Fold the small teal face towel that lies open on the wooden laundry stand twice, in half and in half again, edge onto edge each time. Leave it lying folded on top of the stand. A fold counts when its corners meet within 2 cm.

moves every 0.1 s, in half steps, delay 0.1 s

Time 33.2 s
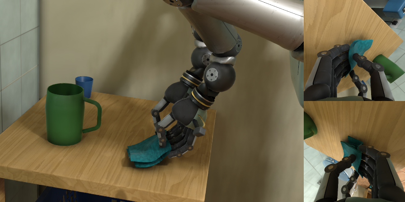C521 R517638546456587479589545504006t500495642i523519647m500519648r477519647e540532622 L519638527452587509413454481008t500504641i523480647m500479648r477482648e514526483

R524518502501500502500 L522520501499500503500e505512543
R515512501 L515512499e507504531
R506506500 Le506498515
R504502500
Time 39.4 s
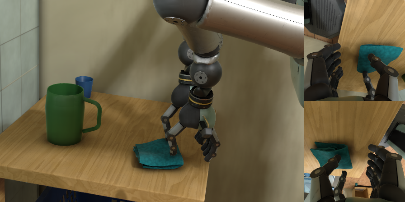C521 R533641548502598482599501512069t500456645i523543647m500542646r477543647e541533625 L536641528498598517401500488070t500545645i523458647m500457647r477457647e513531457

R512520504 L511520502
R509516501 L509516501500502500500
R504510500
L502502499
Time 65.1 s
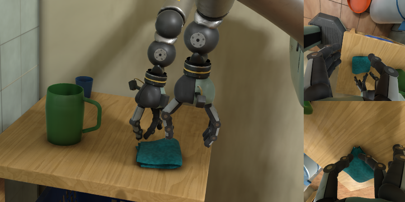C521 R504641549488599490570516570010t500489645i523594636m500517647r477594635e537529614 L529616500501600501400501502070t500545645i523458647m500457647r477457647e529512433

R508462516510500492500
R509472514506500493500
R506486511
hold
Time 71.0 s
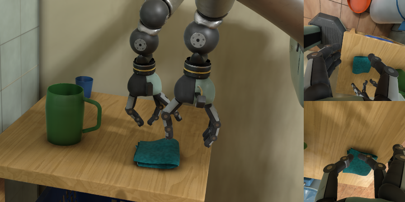C521 R504634554509599507595490530010t500489645i523594636m500517647r477594635e535528604 L529616500501600501400501502070t500545645i523458647m500457647r477457647e529512433

R509472507499502503500t500470500i500450512m500520500r500451512
R516452513496504506500t500470500i500462507m500521500r500462507
R525440521494504507500t500478499i500489499m500518499r500489499
R533434531496504506500t500483500i500502499m500516500r500501499e534454556
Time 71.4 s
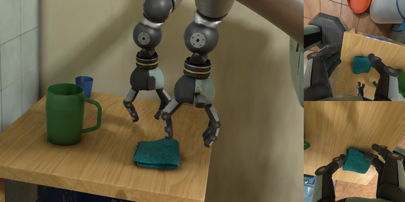C521 R505628555507600506595492529052t500465645i523548648m500534647r477549648e537525608 L529616500501600501400501502070t500545645i523458647m500457647r477457647e529512433

R537440535496506506500t500486500i500506499m500514500r500506499
R538448539496506506500
R535458538496504506500
R528472528497502503500
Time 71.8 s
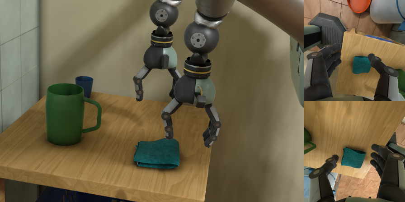C521 R513615563502600502597498525086t500448645i523551647m500551647r477551647e545516621 L529616500501600501400501502070t500545645i523458647m500457647r477457647e529512433

R520482518i500501500
R510492509
R503498503500500500500
hold
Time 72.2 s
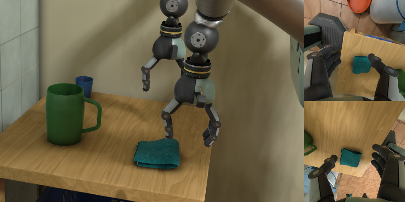C521 R517611567500600500597500524089t500446645i523553647m500553647r477553647e550514628 L529616501501600501400500502070t500545645i523458647m500457647r477457647e529512433

hold
hold
hold
hold
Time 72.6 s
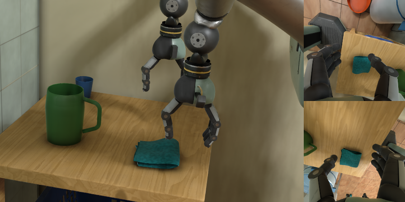C521 R517611567500600500597500524089t500446645i523553647m500553647r477553647e550514628 L529616501501600501400501502070t500545645i523458647m500457647r477457647e529512433

hold
hold
hold
hold
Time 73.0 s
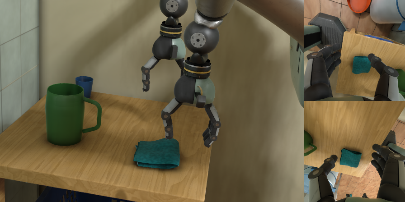C521 R516611567500600500597500524089t500446645i523553647m500553647r477553647e550514628 L529616501501600501400501502070t500545645i523458647m500457647r477457647e529512433

done
